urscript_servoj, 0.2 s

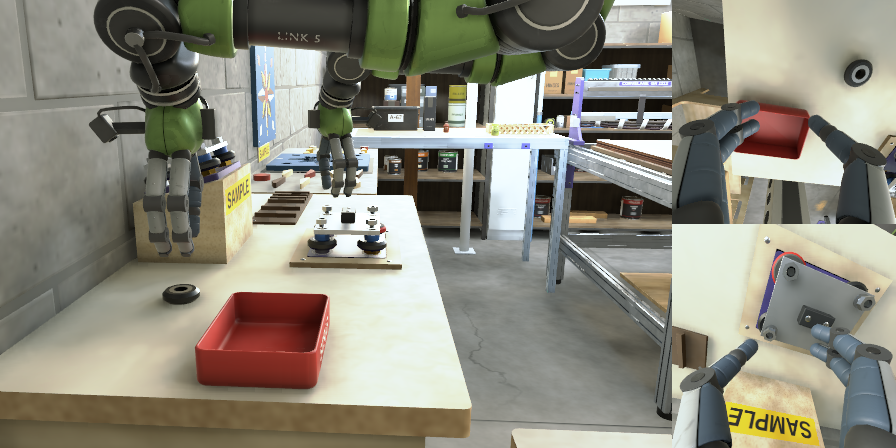R joints -24 14 79 -38 -80 -107, 563 -81 111, 0 1 -100, -68 73 1, 58, tips 0 -38 145, 12 38 146, -12 37 146. L joints 25 18 76 40 -96 90, 558 367 131, 0 0 -100, 37 -93 0, 54, tips 0 36 145, 12 -35 146, -12 -35 146. Torso joints 829. Base. Camera 176 871 291, 36 -90 -24, -93 -37 0
servoj([-0.4102, 0.2468, 1.3728, -0.6545, -1.3918, -1.8605]) # right
rq_move(138) # right
set_thumb([0.000, -0.038, 0.145]) # right
set_index([0.012, 0.038, 0.146]) # right
set_middle([-0.012, 0.037, 0.146]) # right
servoj([0.4398, 0.3163, 1.3337, 0.7004, -1.6689, 1.5779]) # left
rq_move(147) # left
set_thumb([0.000, 0.036, 0.145]) # left
set_index([0.012, -0.035, 0.146]) # left
set_middle([-0.012, -0.035, 0.146]) # left
set_torso([0.829])
set_base([0.000, 0.000, 0.0000])

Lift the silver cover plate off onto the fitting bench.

servoj([-0.4814, 0.2529, 1.3497, -0.6795, -1.6206, -1.5599]) # right
rq_move(137) # right
set_index([0.012, 0.037, 0.146]) # right
rq_move(146) # left
set_index([0.012, -0.034, 0.147]) # left
set_middle([-0.012, -0.034, 0.147]) # left
set_base([0.000, 0.000, -0.0001])
